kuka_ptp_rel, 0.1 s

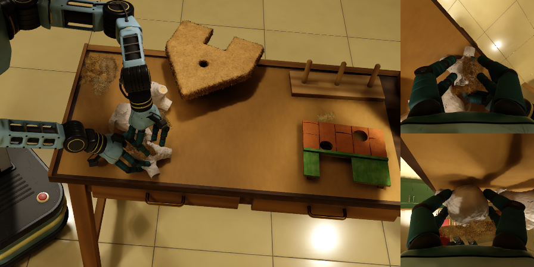R joints 86 -18 -114 47 -82 17 95, 558 280 37, 38 72 -59, -89 46 0, 53, tips 19 -34 131, 19 35 131, -19 44 131, -19 -42 131. L joints 88 50 -80 84 -100 86 -57, 593 290 116, 26 0 -97, 1 -100 1, 36, tips 19 26 131, 19 -27 131, -19 -28 131, -19 27 131. Torso joints 562. Camera 1375 -338 1342, -45 47 -76, 67 74 7

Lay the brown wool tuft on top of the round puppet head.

R: GRIP(37.7)
L: PTP_REL {A1 0.31, A2 -0.34, A3 -0.32, A4 0.83, A5 -1.21, A6 1.13, A7 4.63}
L: GRIP(26.3)
L: SET_thumb({thumb_x 0.0, thumb_y -1.8, thumb_z 0.0})
L: SET_index({index_x 0.0, index_y 1.3, index_z 0.0})
L: SET_middle({middle_x 0.0, middle_y 1.2, middle_z 0.0})
L: SET_ring({ring_x 0.0, ring_y -1.2, ring_z 0.0})
